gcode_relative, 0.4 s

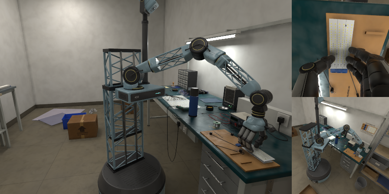R 830 274 54, -1 0 -100, -46 -89 0, 31, tips 0 -28 175, 30 32 178, 0 26 176, -30 32 178. Base. Camera 1114 -715 548, -76 60 -25, 62 78 0

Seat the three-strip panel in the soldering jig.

G91 G1 X0.0 Y0.0 Z0.0 A0.0 B0.0 C0.0 S15.8
